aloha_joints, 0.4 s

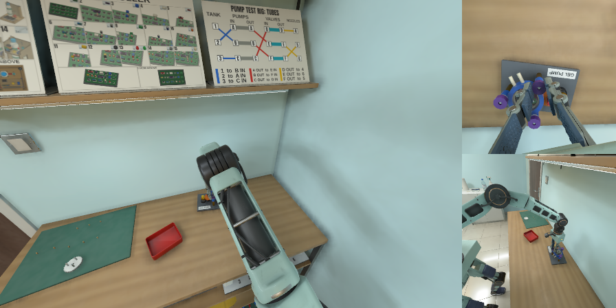R joints -28 59 -20 63 20 60 160, 644 197 882, 1 0 -100, -47 88 0, 23. Torso joints 376. Base. Camera 11 130 1536, 85 -5 -52, -6 -100 0
[-0.486, 1.037, -0.343, 1.100, 0.340, 1.044, 2.787, 0.17, 0.376, 0.000, 0.000, 0.000]

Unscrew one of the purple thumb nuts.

[-0.508, 0.974, -0.346, 1.227, 0.338, 0.999, 2.773, 0.00, 0.376, 0.000, 0.000, 0.000]
